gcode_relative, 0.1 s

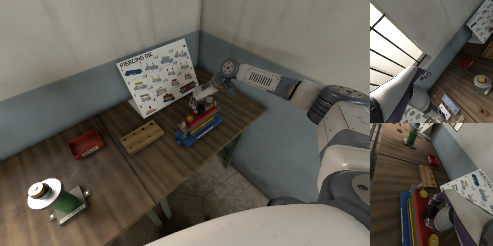R 575 -272 994, 0 -1 -100, 33 94 -1, 19, tips 14 29 124, 24 64 126, 6 64 125, -10 41 61, -21 40 55. L 357 515 1380, 0 0 -100, -100 0 0, 96, tips 15 12 123, 21 -106 124, 4 -106 125, -13 -107 122, -28 -104 102. Base. Head -20 51. Camera 121 -27 1518, 60 -22 -77, -35 -94 0

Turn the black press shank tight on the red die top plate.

T1 G91 G1 X0.0 Y0.5 Z0.1 A0.2 B0.3 C-8.2 S4.5
T1 M100 (little) 0.1 -0.2 -1.4
